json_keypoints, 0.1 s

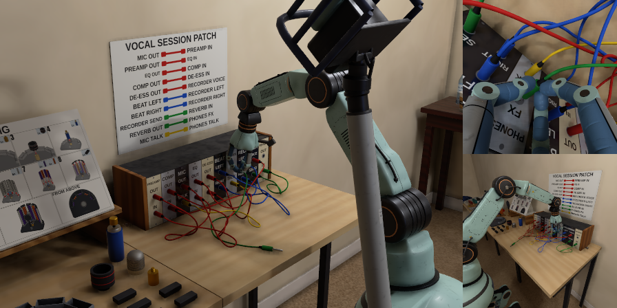R 589 -85 110, 21 0 -98, -22 98 -4, 5, tips 0 -14 146, 5 5 144, -7 6 145. Base. Camera -596 1187 782, 65 -68 -33, -72 -69 0
{"arm": {"points": [564.2, -85.4, 227.6, 591.6, -97.0, 110.6, 586.1, -72.7, 109.6], "thumb": [0.0, -14.4, 145.7], "index": [5.3, 5.5, 143.8], "middle": [-7.1, 6.0, 144.9]}, "base": [0.0, 0.0, 0.000]}

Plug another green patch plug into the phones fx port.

{"arm": {"points": [562.1, -85.1, 227.4, 594.6, -94.4, 111.8, 590.3, -74.9, 110.7], "thumb": [0.0, -11.4, 144.3], "index": [4.4, 3.1, 142.3], "middle": [-6.0, 3.6, 143.4]}, "base": [0.1, 0.0, 0.000]}
